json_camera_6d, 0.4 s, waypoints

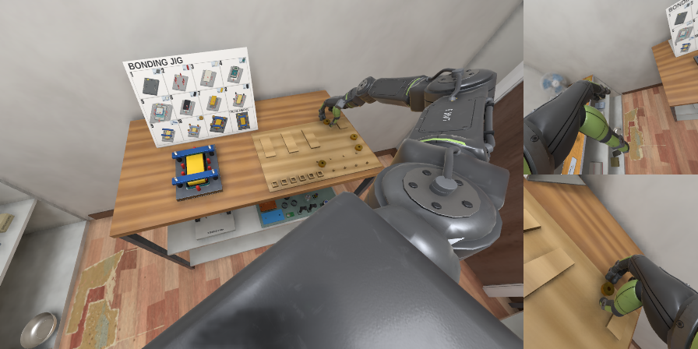R 285 -235 828, 0 55 83, -52 -71 47, 36, tips 15 21 124, 24 72 125, 6 72 125, -10 40 66, -22 39 60. L -524 45 94, 0 56 83, 60 67 -45, 96, tips 15 12 123, 21 -106 124, 4 -106 125, -13 -107 122, -28 -104 102. Base. Head -37 56. Camera 580, 0 -55 -83
{"right": {"position": [0.285, -0.235, 0.828], "rotation": [-0.852, 0.436, -0.290, -0.523, -0.710, 0.471], "gripper": 0.036, "thumb": [0.015, 0.021, 0.124], "index": [0.024, 0.072, 0.125], "middle": [0.006, 0.072, 0.125], "ring": [-0.010, 0.040, 0.066], "little": [-0.022, 0.039, 0.060]}, "left": {"position": [-0.524, 0.045, 0.094], "rotation": [0.803, -0.495, 0.331, 0.596, 0.667, -0.448], "gripper": 0.096, "thumb": [0.015, 0.012, 0.123], "index": [0.021, -0.106, 0.124], "middle": [0.004, -0.106, 0.125], "ring": [-0.013, -0.107, 0.122], "little": [-0.028, -0.104, 0.102]}, "base": [0.000, 0.000, 0.000], "head": [-0.638, 0.981]}

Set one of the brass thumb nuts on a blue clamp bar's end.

{"right": {"position": [0.285, -0.233, 0.828], "rotation": [-0.856, 0.429, -0.290, -0.518, -0.714, 0.472], "gripper": 0.027, "thumb": [0.015, 0.026, 0.124], "index": [0.024, 0.068, 0.125], "middle": [0.006, 0.067, 0.125], "ring": [-0.010, 0.040, 0.065], "little": [-0.021, 0.039, 0.059]}, "left": {"position": [-0.523, 0.045, 0.094], "rotation": [0.803, -0.496, 0.330, 0.596, 0.667, -0.448], "gripper": 0.096, "thumb": [0.015, 0.012, 0.123], "index": [0.021, -0.106, 0.124], "middle": [0.004, -0.106, 0.125], "ring": [-0.013, -0.107, 0.122], "little": [-0.028, -0.104, 0.102]}, "base": [0.000, 0.000, 0.000], "head": [-0.637, 0.981]}
